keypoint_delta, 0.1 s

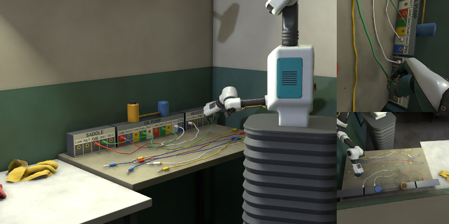R 229 553 2480, 13 73 67, -99 9 9, 2, tips 15 34 125, 16 59 126, 7 44 66, -10 41 59, -22 40 53. Base. Camera 1442, 0 20 98, 100 1 0

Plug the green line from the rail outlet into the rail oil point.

R506500505471499506480499499t500507498i501492498m500500500r500500500l500500500
